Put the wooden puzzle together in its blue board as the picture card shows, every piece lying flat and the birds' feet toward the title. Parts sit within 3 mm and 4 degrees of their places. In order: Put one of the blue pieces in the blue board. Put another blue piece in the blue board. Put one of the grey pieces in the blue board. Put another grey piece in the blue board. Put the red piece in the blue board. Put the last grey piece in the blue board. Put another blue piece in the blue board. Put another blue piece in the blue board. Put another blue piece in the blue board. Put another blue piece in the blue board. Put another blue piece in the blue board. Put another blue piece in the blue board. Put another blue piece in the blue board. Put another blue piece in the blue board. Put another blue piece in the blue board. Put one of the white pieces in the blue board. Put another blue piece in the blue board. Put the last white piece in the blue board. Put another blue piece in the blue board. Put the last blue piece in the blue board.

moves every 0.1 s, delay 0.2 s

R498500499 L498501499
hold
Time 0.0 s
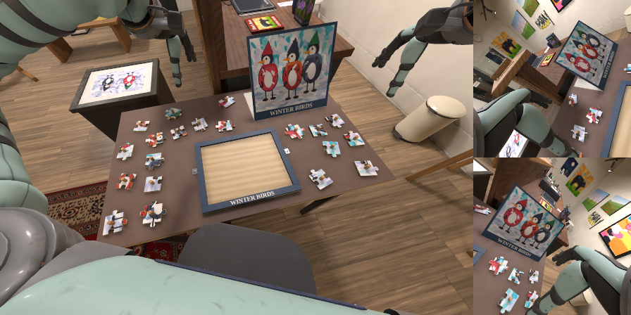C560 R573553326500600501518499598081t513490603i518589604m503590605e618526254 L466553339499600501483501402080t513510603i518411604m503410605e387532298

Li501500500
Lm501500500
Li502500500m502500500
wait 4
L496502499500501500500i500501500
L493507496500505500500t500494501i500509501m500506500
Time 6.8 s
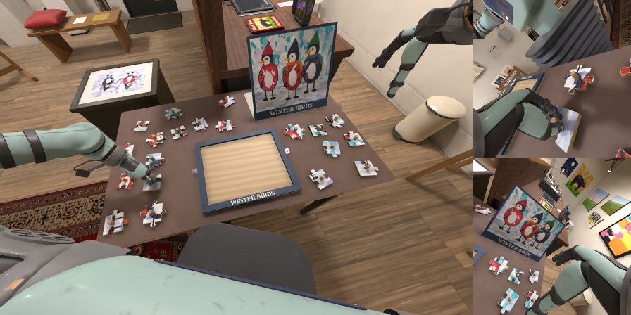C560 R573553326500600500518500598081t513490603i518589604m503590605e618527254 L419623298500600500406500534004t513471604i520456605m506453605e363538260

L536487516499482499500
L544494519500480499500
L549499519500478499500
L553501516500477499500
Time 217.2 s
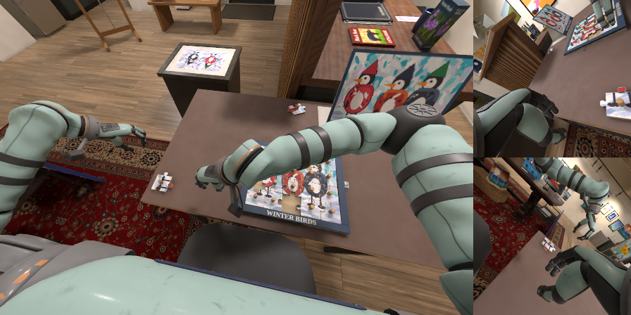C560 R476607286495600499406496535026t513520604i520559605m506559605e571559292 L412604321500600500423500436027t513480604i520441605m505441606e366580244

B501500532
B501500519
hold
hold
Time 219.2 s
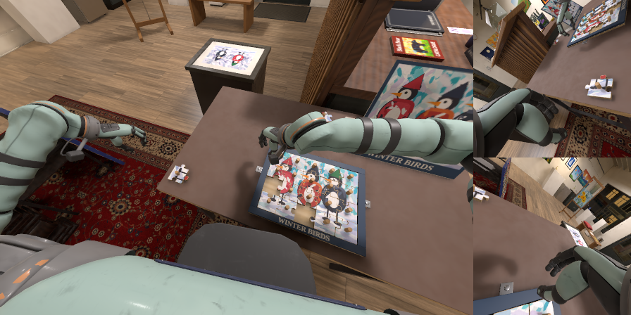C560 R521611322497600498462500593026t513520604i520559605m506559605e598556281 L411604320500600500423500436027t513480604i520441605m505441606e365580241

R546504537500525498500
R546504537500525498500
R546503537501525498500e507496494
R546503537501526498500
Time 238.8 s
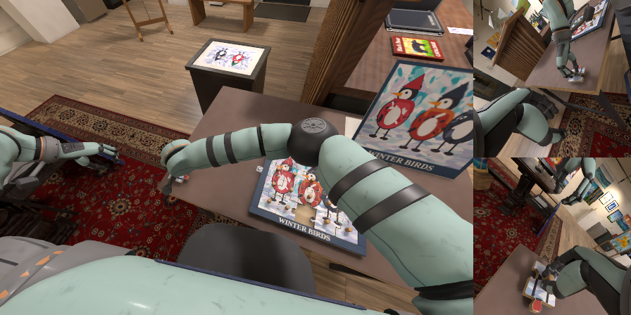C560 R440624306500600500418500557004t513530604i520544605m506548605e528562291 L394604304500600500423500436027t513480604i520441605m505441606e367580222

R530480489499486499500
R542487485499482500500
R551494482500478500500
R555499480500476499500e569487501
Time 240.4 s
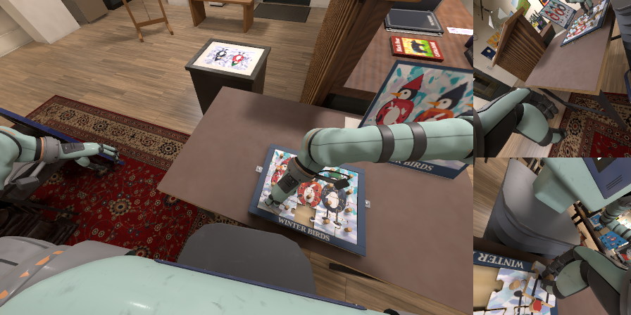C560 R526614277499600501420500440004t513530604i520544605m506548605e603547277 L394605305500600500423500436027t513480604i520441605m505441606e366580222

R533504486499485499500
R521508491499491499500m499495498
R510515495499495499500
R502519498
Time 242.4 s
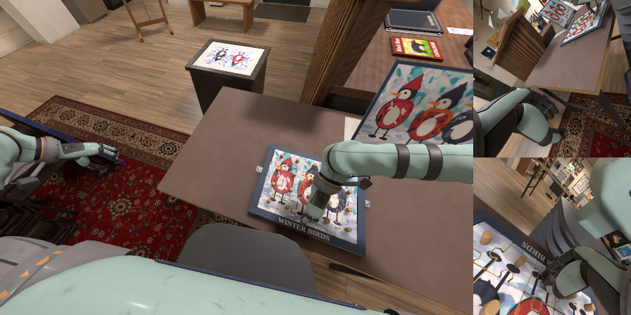C560 R546625270500600497445498417003t513530604i520544605m505548605e613552267 L394605305500600500423500436027t513480604i520441605m505441606e366580222

hold
hold
hold
Rt500503499i499499499m500497499
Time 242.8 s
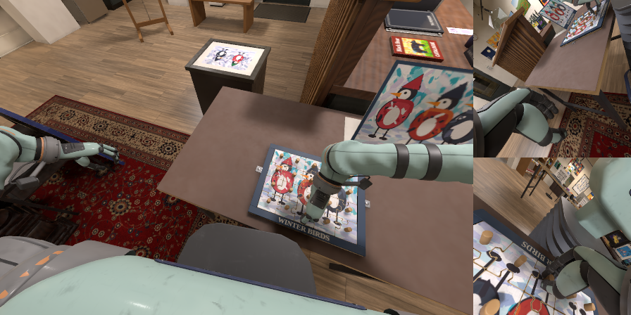C560 R546625270500600497445498417003t513530604i520544605m505548605e613552267 L394605305500600500423500436027t513480604i520441605m505441606e366580222

Rt499500500i500499500m500499500
Rt500499500i500501500m500501500
Rt500499500i500502500m500502500
Rt500498500i500503500m500503500
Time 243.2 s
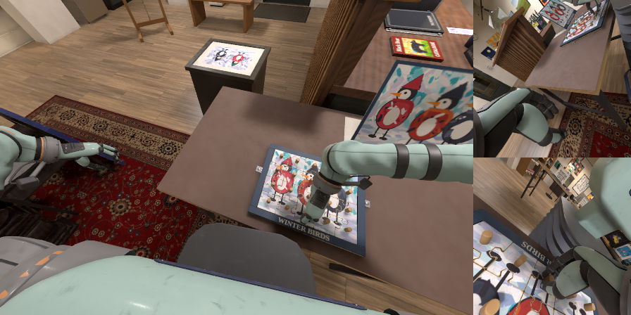C560 R546625270500600497445498417005t513529604i520544605m505548605e613552267 L394605305500600500423500436027t513480604i520441605m505441606e366580222

R498498499t500498500i500503500m500503500
R498489499t500492500i500512500m500508500
R500481499500501500500i500512500
R507478498500504500500t500495500
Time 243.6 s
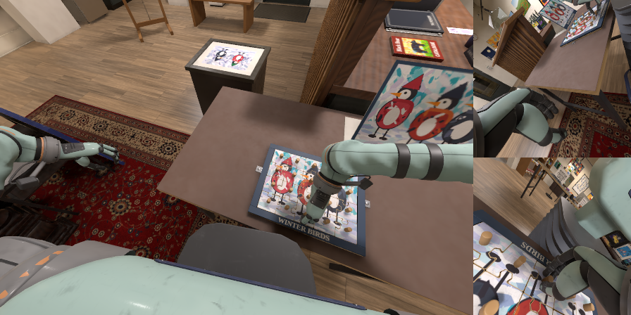C560 R546624270500600497445498417011t513526604i520548605m505552605e613552267 L394605305500600500423500436027t513480604i520441605m505441606e366580222

R515479495500509499500m500502500
R528488492500515499500
R539495489500521500500
R546493487500525500500
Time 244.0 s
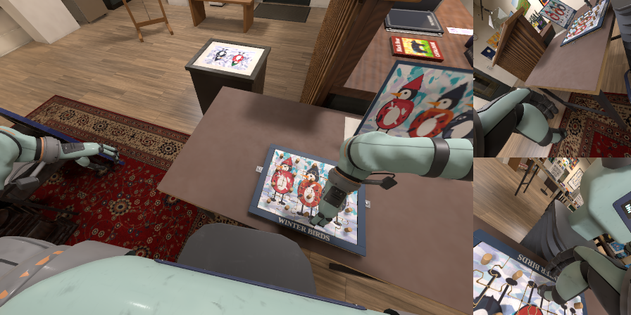C560 R551614269500600498436499423026t513520604i520559605m505558605e617544260 L394605305500600500423500436027t513480604i520441605m505441606e367580222

R550485486500526499500
R551477486500527498500
R550473486500527498500
R551471487500527499500
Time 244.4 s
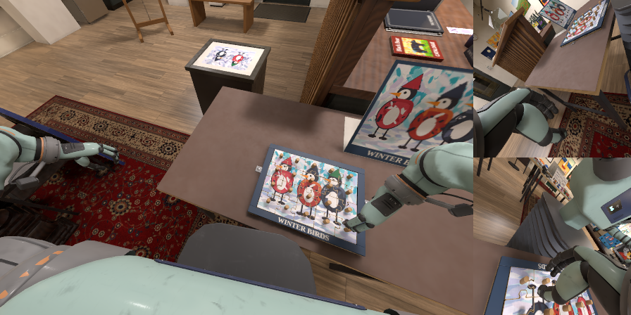C560 R573609263499600498412499452026t513520604i520559605m505558605e626533231 L394605305500600500423500436027t513480604i520441605m505441606e366580222

R551471487500527499500e480478442
R547472488500525499500e482491451
R544474489500523499500e487512456
R542475489500522499500e491532460
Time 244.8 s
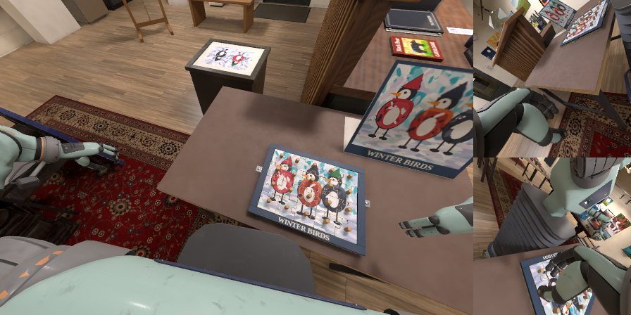C560 R596596257500600499400500492026t513520604i520559605m505558605e620519202 L394605305500600500423500436027t513480604i520441605m505441606e366580222

R540476489500521500500e494548467
R534481491500518500500e497551480
R523487494499513499500e500544494
R512493497499507499500e501530500
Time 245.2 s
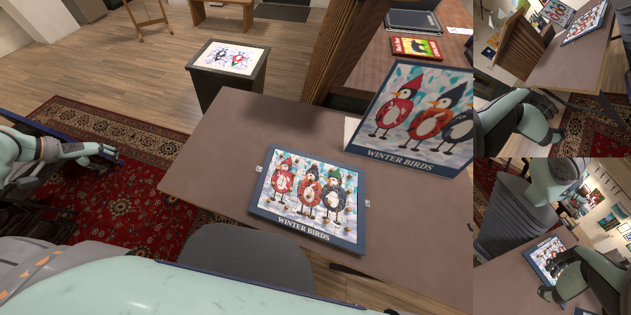C560 R615585253499600501403499525026t513520604i520559605m505558605e614531183 L394604305500600500423500436027t513480604i520441605m505441606e366580223

R504497500e502514503
hold
R498500500
hold
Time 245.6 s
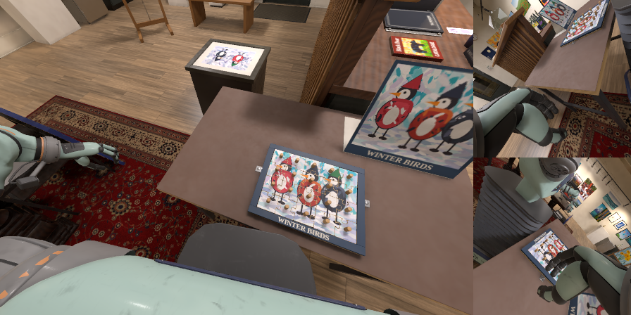C560 R620582252500600500406500534026t513520604i520559605m505558605e613545180 L393605305500600500423500436027t513480604i520441605m505441606e366580223

hold
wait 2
R498499500e502503503
Re502504503
hold
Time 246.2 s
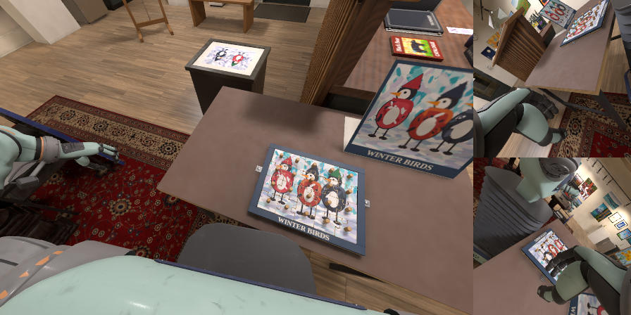C560 R620582252500600500406500534026t513520604i520559605m505558605e614545180 L393605305500600500423500436027t513480604i520441605m505441606e366580223

hold
hold
hold
hold
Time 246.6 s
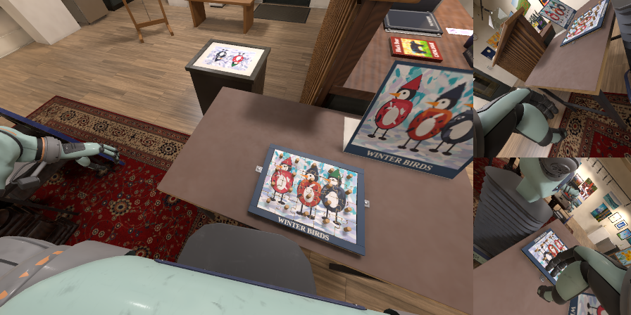C560 R620582252500600500406500534026t513520604i520559605m505558605e614546181 L394605305500600500423500436027t513480604i520441605m505441606e366580223

hold
hold
hold
hold
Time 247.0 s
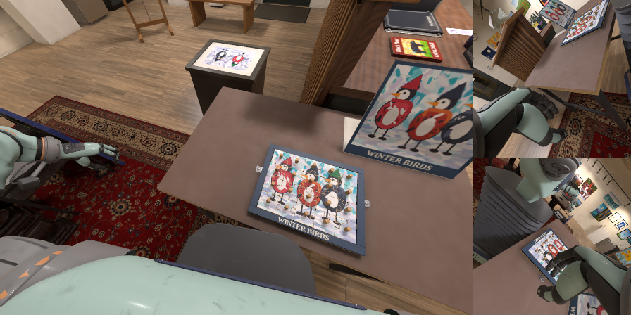C560 R620582252500600500406500534026t513520604i520559605m505558605e614546181 L394605305500600500423500436027t513480604i520441605m505441606e366580223

hold
hold
hold
hold
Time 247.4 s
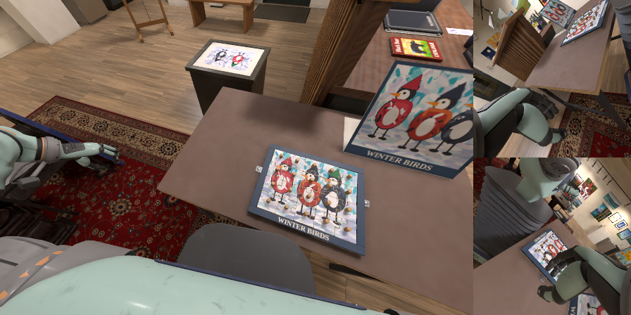C560 R620582252500600500406500534026t513520604i520559605m505558605e614546181 L394605305500600500423500436027t513480604i520441605m505441606e366580223

done
